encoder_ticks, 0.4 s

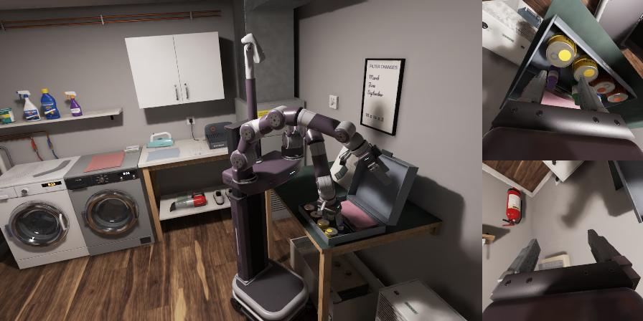R joints -12 23 27 53 19 36 -28, 665 -18 1252, 60 33 -73, -47 88 0, 94. L joints -34 44 27 73 -20 47 140, 445 0 951, 1 30 -95, -100 -1 -1, 61. Torso joints 806. Base. Camera 1039 -1022 1724, -72 60 -37, 66 75 -8
1912,2313,2360,2655,2268,2453,1729,94,1663,2545,2357,2881,1815,2585,3639,61,806,0,0,2048

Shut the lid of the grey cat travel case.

1801,2296,2365,2678,2248,2439,1755,94,1775,2300,2437,3131,1854,2423,3452,60,806,0,0,2048
